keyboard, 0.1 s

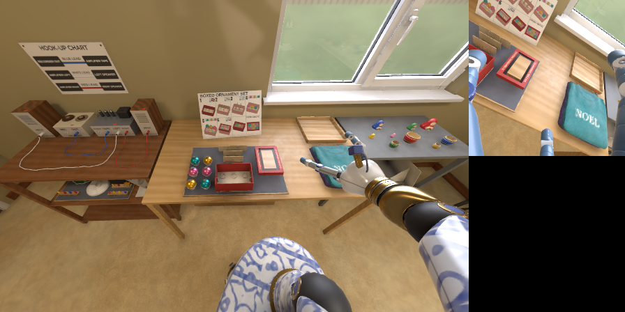R 289 359 302, -11 42 90, 99 3 11, 142, tips 0 -82 147, 71 41 147, -71 41 147. Base. Camera 760, 0 75 66, 100 0 0

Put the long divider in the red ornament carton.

B 1 2 0.4
